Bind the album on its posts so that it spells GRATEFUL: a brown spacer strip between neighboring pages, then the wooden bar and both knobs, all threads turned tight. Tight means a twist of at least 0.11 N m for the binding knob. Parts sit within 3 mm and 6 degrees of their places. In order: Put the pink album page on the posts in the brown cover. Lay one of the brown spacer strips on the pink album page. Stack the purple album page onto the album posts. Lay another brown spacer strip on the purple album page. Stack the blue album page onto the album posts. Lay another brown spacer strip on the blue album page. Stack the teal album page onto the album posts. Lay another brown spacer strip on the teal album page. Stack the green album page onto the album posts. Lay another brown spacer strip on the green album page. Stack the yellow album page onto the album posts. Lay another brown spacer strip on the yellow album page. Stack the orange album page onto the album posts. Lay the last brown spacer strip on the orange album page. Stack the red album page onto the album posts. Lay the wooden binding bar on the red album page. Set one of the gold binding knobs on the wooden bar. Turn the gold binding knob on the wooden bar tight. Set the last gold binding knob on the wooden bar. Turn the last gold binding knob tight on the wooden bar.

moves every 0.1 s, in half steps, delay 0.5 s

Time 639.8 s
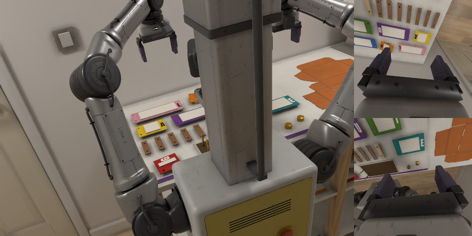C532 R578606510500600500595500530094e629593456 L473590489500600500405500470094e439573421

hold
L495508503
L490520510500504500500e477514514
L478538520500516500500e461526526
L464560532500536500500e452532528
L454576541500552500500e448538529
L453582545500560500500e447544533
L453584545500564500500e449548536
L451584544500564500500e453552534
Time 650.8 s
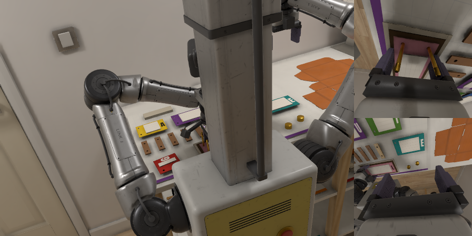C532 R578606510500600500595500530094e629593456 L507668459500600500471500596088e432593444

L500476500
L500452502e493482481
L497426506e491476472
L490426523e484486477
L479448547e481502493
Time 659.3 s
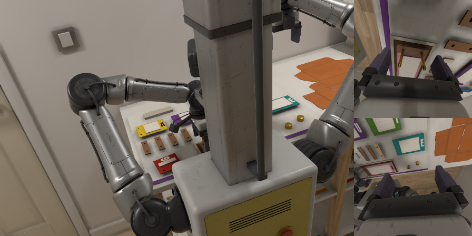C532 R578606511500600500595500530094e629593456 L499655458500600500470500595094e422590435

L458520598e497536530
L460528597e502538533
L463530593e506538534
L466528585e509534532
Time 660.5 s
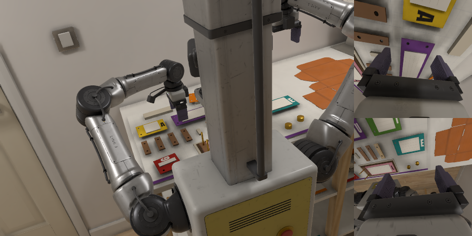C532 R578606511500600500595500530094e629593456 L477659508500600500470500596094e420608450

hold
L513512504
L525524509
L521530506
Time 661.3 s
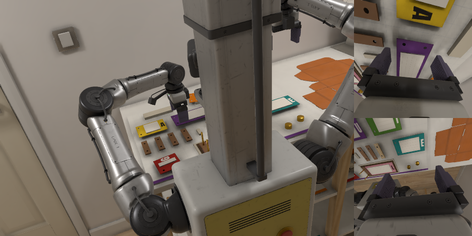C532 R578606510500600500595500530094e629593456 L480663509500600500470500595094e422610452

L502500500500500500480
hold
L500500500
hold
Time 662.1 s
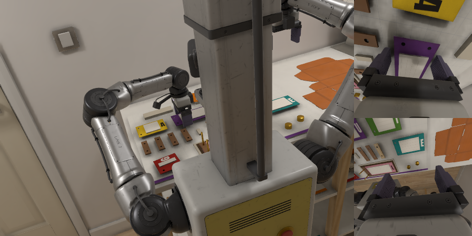C532 R578606510500600500595500530094e629593456 L481667510500600500470500595089e423611453

L503472494
L512464478e502474486
L520462457e502464480
L532464437e498462475
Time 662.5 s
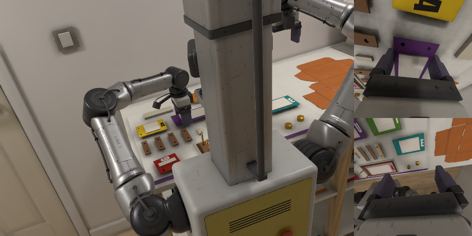C532 R578606511500600500595500530094e629593456 L481667510500600500470500595079e423611453

L538464422e501462472
L542464414e503462470
L542468414e505462472
L544474412e509464475
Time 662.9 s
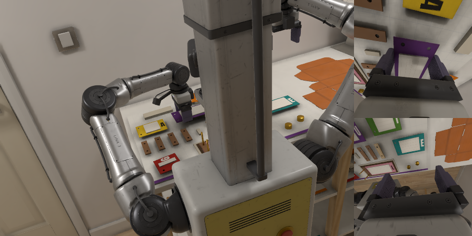C532 R578606511500600500595500530094e629593456 L484660505500600500470500595079e423606450

L546482411e512466476
L544492410e516470478
L544496414e520472481
L535500429e519478485
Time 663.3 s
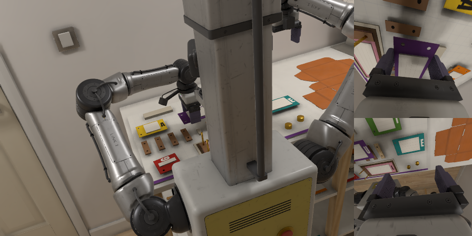C532 R578606510500600500595500530094e629593456 L493652487500600501470499595079e424598444

L526502448e516484491
L518502467e511490496
L511502482e507494497
L504504491
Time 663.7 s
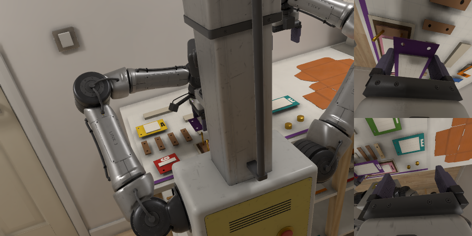C532 R578606510500600500595500530094e629593456 L503650468500600501470499595079e428591439

L500504498
L500504500
L500504502
L500504502
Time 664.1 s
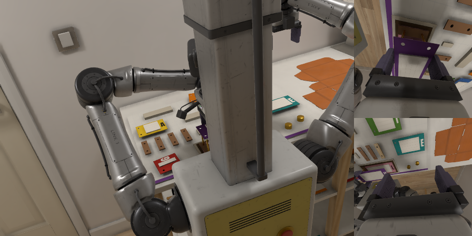C532 R578606511500600500595500530094e629593456 L507650459500600500470500595079e430588438

hold
hold
hold
hold
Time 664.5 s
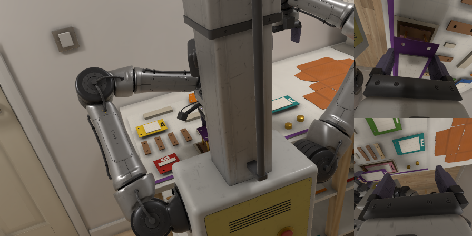C532 R578606511500600500595500530094e629593456 L507651459500600500470500595079e430588438

L502506500
L502512500
L500512500
L500512500
L500524500
L500538500
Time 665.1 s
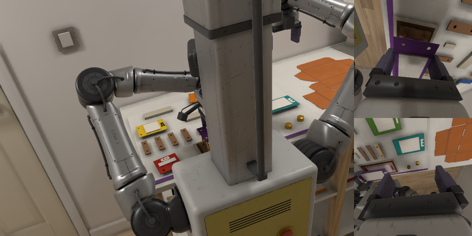C532 R578606510500600500595500530094e629593456 L507652459500600500470500595079e431588438

L500546500e508510514
L500548498e508510514
L500538500e506510513
L500524500e503506509
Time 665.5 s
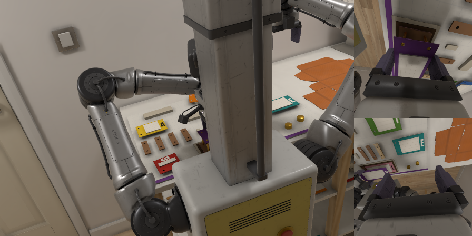C532 R578606510500600500595500530094e629593456 L508656459500600500470500595079e431590440

L500510500e502502502
hold
hold
hold
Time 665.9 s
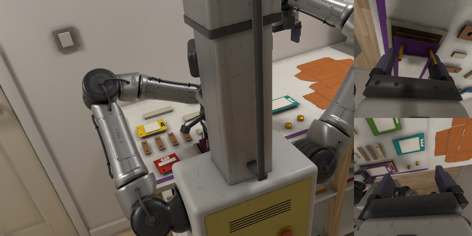C532 R578606510500600500595500530094e629593456 L508666459500600500470500595079e432592443

L500500500500500500515
hold
hold
hold
hold
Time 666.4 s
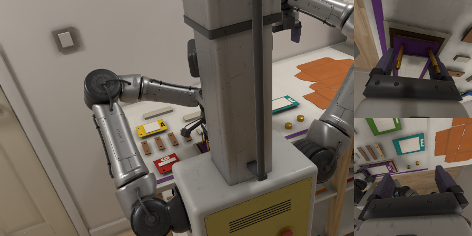C532 R578606510500600500595500530094e629593456 L508667459500600500470500596079e433592443

hold
L500490500
L500474500
L500448500
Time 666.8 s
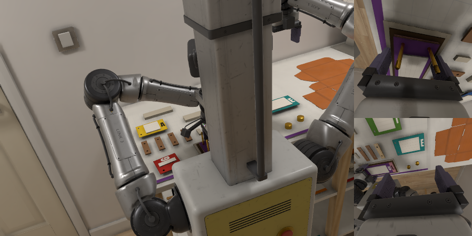C532 R578606510500600500595500530094e629593456 L508667459500600500470500596094e433592443

L500422500e489476472
L500420500e493476470
L500440500e496484479
L500466500e498492489
L500486500e499496496
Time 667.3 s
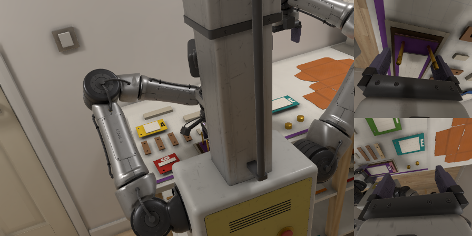C532 R578606511500600500595500530094e629593456 L508663459500600500470500595094e431591441

hold
hold
hold
B500495502
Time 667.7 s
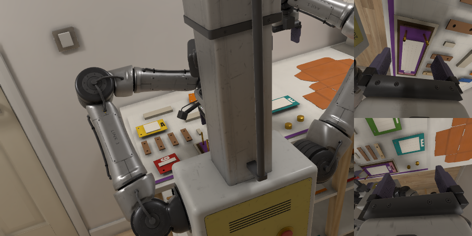C532 R578606510500600500595500530094e629593456 L508648459500600500470500596094e430587437

B500485505
B500474508
B500464511
B499456514
B498449516
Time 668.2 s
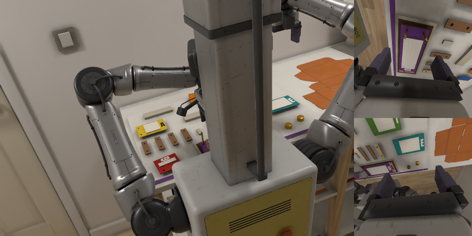C532 R578606511500600500595500530094e629593456 L508647459500600500470500596094e431587437

B498443518
B497438520
B496435521
B495434521
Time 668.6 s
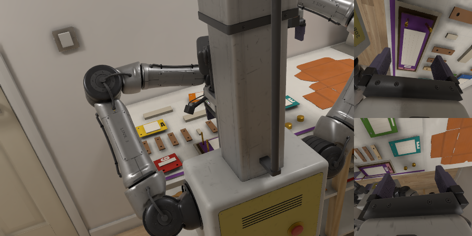C532 R586606516500600500595500533094e641593464 L517647463500600500468500595094e443587438

B494434521
B493437520
B492441519
B492447517
